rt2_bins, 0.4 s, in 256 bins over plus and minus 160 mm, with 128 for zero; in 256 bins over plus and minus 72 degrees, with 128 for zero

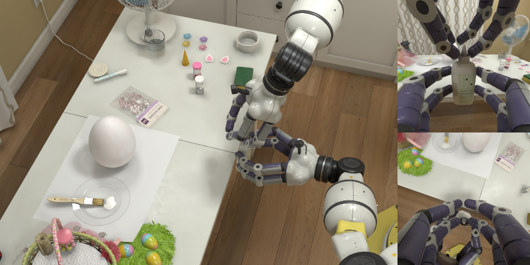R 814 126 204, 40 9 -91, 22 -98 0, 4, tips 29 -15 233, 29 14 233, -29 24 235, -29 -22 235. L 786 122 104, 97 -21 -13, -21 -98 0, 56, tips 29 40 234, 29 -42 234, -29 -42 234, -29 41 234. Camera 700 1245 1670, 13 -59 -79, -98 -18 -3

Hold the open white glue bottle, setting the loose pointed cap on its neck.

0 128 128 128 128 128 128 250 128 128 128 128 128 128 128 128 128 128 128 128 128 128 128 128 128 128 202 128 128 128 128 128 128 128 128 128 128 128 128
